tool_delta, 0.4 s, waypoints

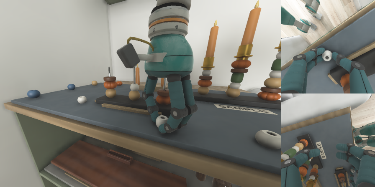R 361 -42 157, 1 100 1, -54 1 -84, 36, tips 0 -27 129, 12 26 130, -12 26 130. L 42 103 168, 0 100 -1, -53 0 85, 17, tips 0 17 144, 12 -16 146, -12 -18 146. Base. Head -4 16. Camera 131, 0 27 96, 100 0 0

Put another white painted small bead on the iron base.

R500500500500500500501t500500500i500500500m500500500 L502507464500500497485t500486494i500511496m500511496 B500500500
